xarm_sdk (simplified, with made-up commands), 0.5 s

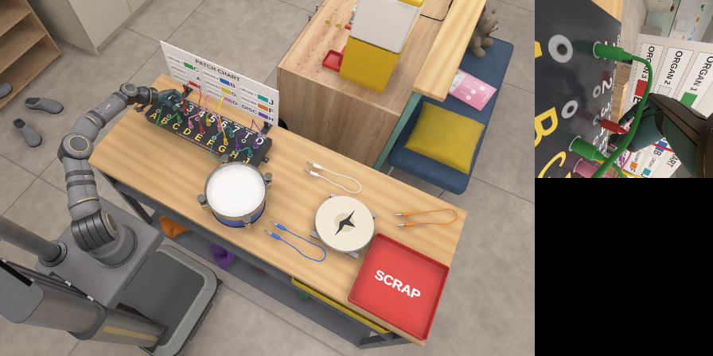R 640 132 88, 7 -80 -60, 100 10 -1, 9, tips 13 24 105, 13 55 105, 6 36 62. Base. Camera 11 -610 1259, 39 22 -89, 49 -87 0
arm.set_servo_cartesian([640.2, 132.5, 88.5, -179.5, 53.3, 95.9])
arm.set_gripper_position(99)
arm.move_thumb(12.6, 23.6, 104.6)
arm.move_index(12.5, 54.8, 105.3)
arm.move_middle(5.6, 36.4, 62.4)
base.move(0.0, 0.0, 0.0)

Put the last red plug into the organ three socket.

arm.set_servo_cartesian([640.0, 130.2, 99.0, -179.9, 29.3, 95.6])
arm.set_gripper_position(105)
arm.move_thumb(12.6, 23.0, 105.0)
arm.move_index(12.4, 54.6, 105.3)
arm.move_middle(5.6, 36.3, 62.4)
base.move(0.0, 0.2, 0.0)
